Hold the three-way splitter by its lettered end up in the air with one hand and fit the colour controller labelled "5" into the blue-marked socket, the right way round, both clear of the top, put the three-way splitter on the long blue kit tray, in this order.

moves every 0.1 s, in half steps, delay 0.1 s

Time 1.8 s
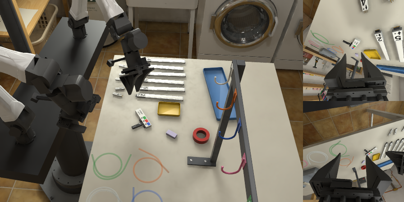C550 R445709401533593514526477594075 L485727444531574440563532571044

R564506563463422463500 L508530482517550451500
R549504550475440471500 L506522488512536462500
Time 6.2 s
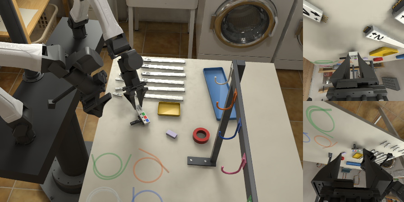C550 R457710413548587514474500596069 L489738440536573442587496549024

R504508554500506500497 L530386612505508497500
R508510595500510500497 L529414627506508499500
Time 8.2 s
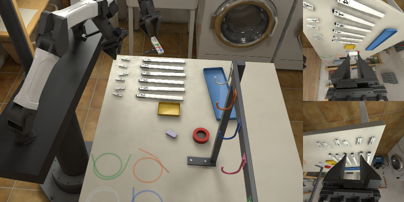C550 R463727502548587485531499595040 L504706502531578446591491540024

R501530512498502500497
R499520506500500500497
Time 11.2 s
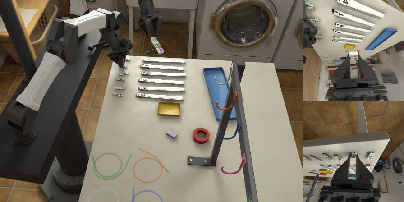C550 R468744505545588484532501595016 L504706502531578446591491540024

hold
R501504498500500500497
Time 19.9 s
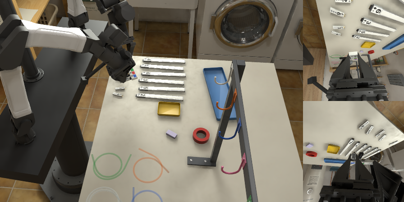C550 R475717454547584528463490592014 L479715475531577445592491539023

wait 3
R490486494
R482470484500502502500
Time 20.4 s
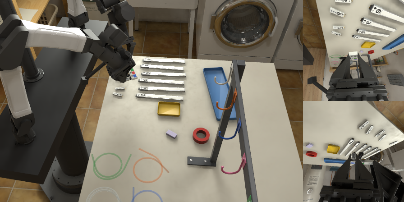C550 R475717454547584528463489592014 L479715475531577445592491539023

R482450459500518500500
R496438429502536500500 L504498501
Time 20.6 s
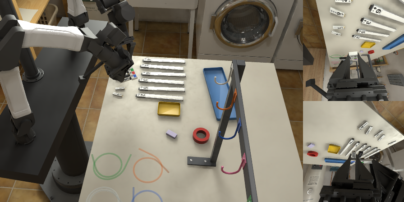C550 R473714452546584528464489593014 L479715475531577445592491539023

R517440406502542500500 L528500506
R534452398500538500500 L558502511
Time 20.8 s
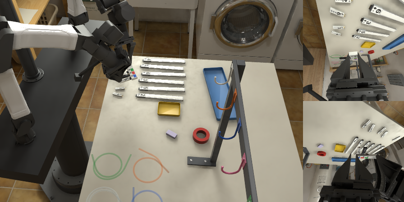C550 R473709445550584522476489597014 L479715475531577445592491539023

R544466395500530500500 L599502520498496500500
R548472397500524498500 L629502526496494499500
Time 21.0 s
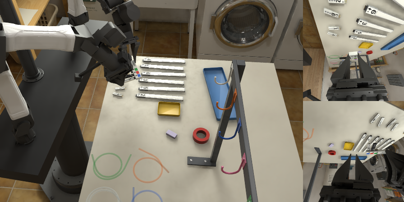C550 R476705436552584516488489599014 L485715476531578445591491539023

R545476412500518498500 L646504528496492499500
R536484434500512500500 L649508531496490499500
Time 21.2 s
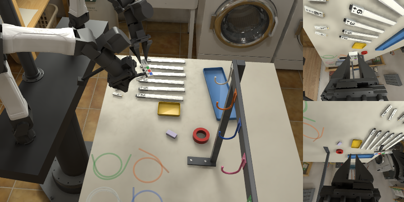C550 R481703426553584512495489599014 L497716479533577445590491542023

R520494463 L647512532496490501500
L645514532494488501500
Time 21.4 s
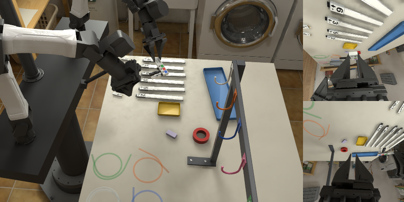C550 R484701422554583510498489599014 L508716481534576445589491544023

L643518531494488501500
L638522530494488501500
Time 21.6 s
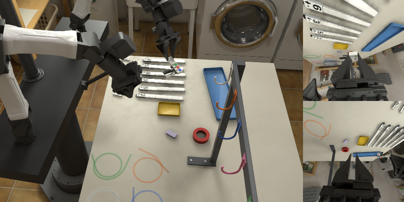C550 R485701420554584510499489599014 L521717484536575445588492547023

L629526526494488501500
L618528522494486501500
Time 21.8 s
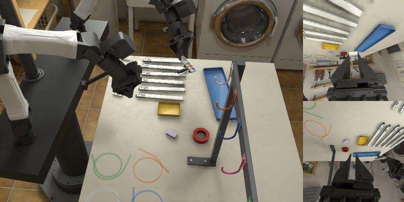C550 R485701420554584510499489599014 L538719487539574445585494552023

L605532519494486501500
L594534515494486501500
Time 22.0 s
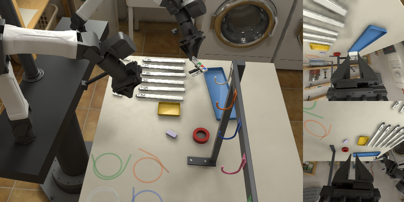C550 R485701420554584510499489599014 L548722489541573446583495556023

L574534510497490503500
L554530504497494503500
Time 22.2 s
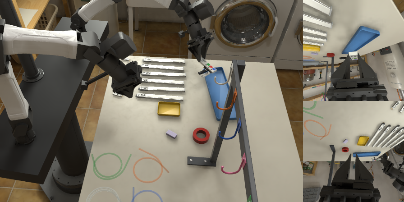C550 R485701420554584510499489599014 L555724490543573446581495559023

L535524502
L525518500
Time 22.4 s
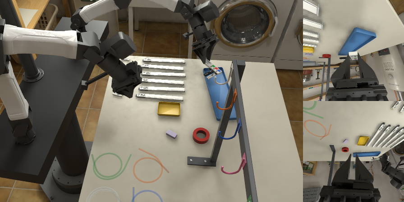C550 R485701420554584510499489599014 L561727491544573447580496560023

L516512500
L512508499
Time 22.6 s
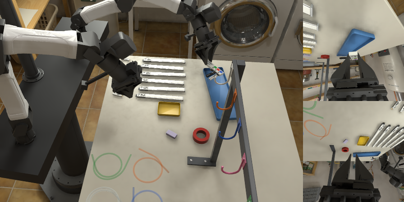C550 R485701420554584510499489599014 L563729491544573447579497561023

L506506499
hold
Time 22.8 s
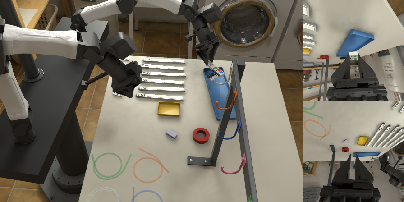C550 R485701420554584510499489599014 L564730491544573447579497561023

hold
L506504499
L509512496
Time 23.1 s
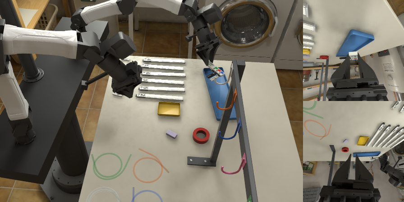C550 R485701420554584510499489599014 L564730491544573447579497561023

L514520499498500499500
L516528498
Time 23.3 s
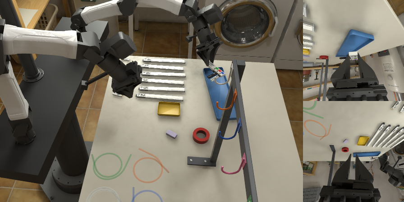C550 R485701420554584510499489599014 L565731490544573447579497561023

L515532492
L513536495
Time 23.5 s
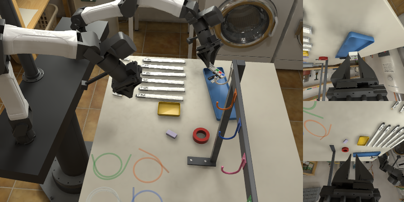C550 R485701420554584510499489599014 L566733490544573447579497561023

L508538500
L507536496
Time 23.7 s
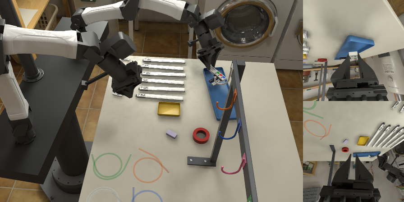C550 R485701420554584510499489599014 L567737490544573447579497561023

L506536499
L501534498
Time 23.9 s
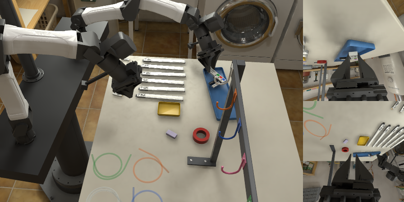C550 R485701420554584510499489599014 L567740490544572447579496561023

L500530502
L500524498
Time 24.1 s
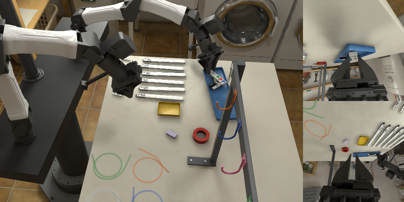C550 R485701420554584510499489599014 L568742490545572447579496561023

hold
hold
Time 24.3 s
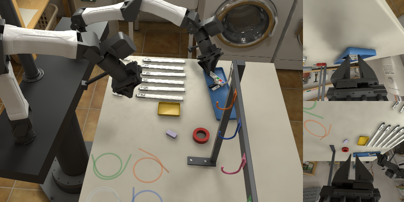C550 R485701420554584510499489599014 L568744490544572446579496561023

hold
L498510499500500500510
L498508500500500500506
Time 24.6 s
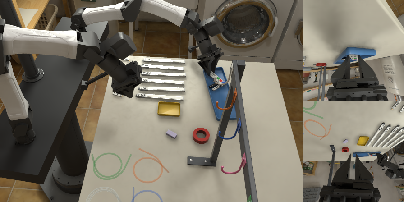C550 R485701420554584510499489599014 L568744490545572446579496561023

hold
hold
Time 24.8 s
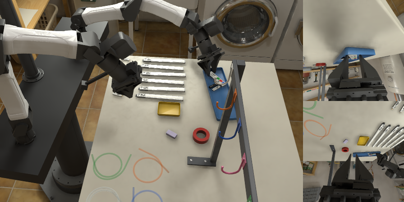C550 R485701420554584510499489599014 L568744489546571446579495561032

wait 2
L494498501
L494482501
